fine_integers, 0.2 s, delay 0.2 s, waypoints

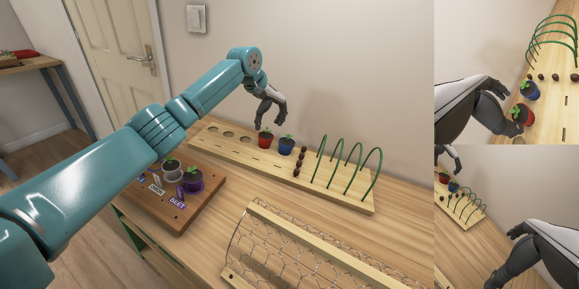R 502 -308 239, 0 0 -100, 100 0 0, 96, tips 15 -12 123, 21 106 124, 4 106 125. L 740 129 110, -1 0 -100, -79 61 0, 64, tips 15 -7 125, 24 -86 125, 6 -87 126. Base. Head 27 37. Camera 206 40 418, 70 37 -61, 46 -89 0
50224,-30836,23886,22190,22219,-17,9600,1502,-1203,12307,2121,10564,12425,405,10633,12533,73952,12942,10952,13838,-28154,-47,6445,1511,-715,12466,2398,-8633,12541,615,-8686,12567,0,0,0,4789,6530

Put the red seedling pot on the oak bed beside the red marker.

50229,-30829,23847,22208,22219,-5,9600,1500,-1198,12308,2123,10560,12426,403,10630,12534,73943,12924,8120,13844,-28148,-32,6447,1519,-732,12464,2395,-8667,12540,612,-8705,12570,1,0,0,4770,6546
